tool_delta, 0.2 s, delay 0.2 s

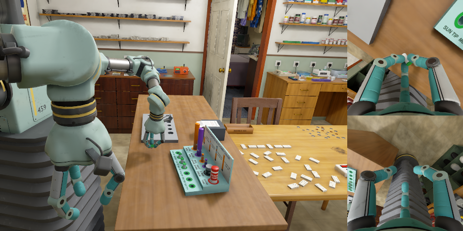R -136 290 322, 1 100 0, -99 1 -16, 43, tips 0 -29 147, 26 15 147, -25 15 146. L -75 542 973, -11 98 19, 95 16 -28, 9, tips 0 14 146, 8 -5 144, -12 -8 147. Base. Camera 592, 2 37 93, 100 -4 0

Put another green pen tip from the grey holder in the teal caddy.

R500500500500500500501t500500500i500500500m500500500 L499509496480470509491t500497499i500500500m503505498 B500500500
